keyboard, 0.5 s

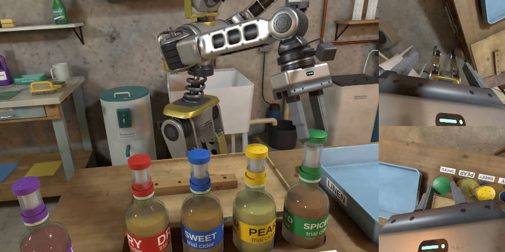R 227 235 518, 19 92 -34, -88 0 -48, 42. L 403 102 1156, 0 100 0, -57 0 -82, 110. Base. Camera 529, -2 38 92, 100 5 0

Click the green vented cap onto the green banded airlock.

R> a1 f22 x15
